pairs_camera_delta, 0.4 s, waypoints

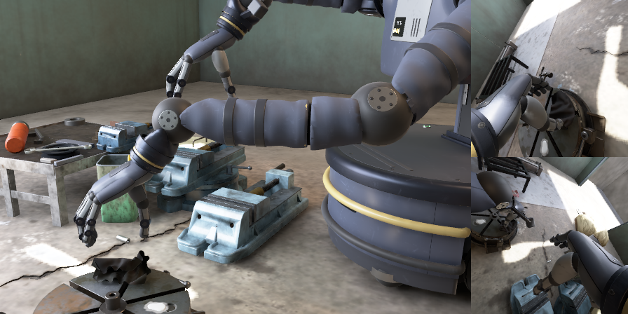R -62 -116 937, 0 96 29, -98 6 -20, 96, tips 15 -12 123, 21 106 124, 4 106 125, -13 107 122, -28 104 102. L -200 128 810, 0 96 29, 99 -4 12, 70, tips 15 -4 124, 21 -90 126, 4 -90 125, -12 -90 122, -28 -92 108. Camera 553, 0 -96 -29

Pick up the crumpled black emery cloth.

R: position x=+0 y=+0 z=+0 | L: position x=+0 y=+37 z=+12 rotation rx=+0.0 ry=+0.0 rz=+0.1 grip=-1 thumb thumb_x=+0 thumb_y=+0 thumb_z=+0 index index_x=+0 index_y=+0 index_z=+0 middle middle_x=+0 middle_y=+0 middle_z=+0 ring ring_x=+0 ring_y=+0 ring_z=+0 little little_x=+0 little_y=+0 little_z=+0
